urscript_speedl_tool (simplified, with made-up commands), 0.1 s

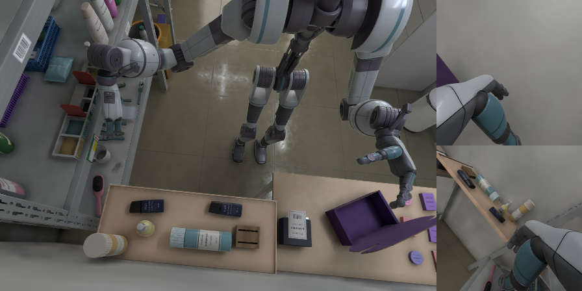R -344 895 436, -23 97 -9, 13 -6 -99, 65, tips 21 16 153, 29 101 155, 6 101 155. L 493 666 165, -80 -15 -58, -58 -4 82, 119, tips 21 13 152, 30 -130 154, 6 -130 154. Base. Camera 1045, 5 93 36, 100 -6 0

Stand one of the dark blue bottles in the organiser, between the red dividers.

right: speedl(in_tool([0.022, 0.220, 0.052, 0.01, 0.44, 0.08]), a=5)
right: rq_move(116)
right: set_thumb([0.000, 0.000, 0.000])
right: set_index([0.000, 0.000, 0.000])
right: set_middle([0.000, 0.000, 0.000])
left: speedl(in_tool([0.000, 0.000, 0.000, 0.00, 0.00, 0.00]), a=5)
left: rq_move(0)
left: set_thumb([0.000, 0.000, 0.000])
left: set_index([0.000, 0.000, 0.000])
left: set_middle([0.000, 0.000, 0.000])
set_base([0.000, 0.000, 0.00])
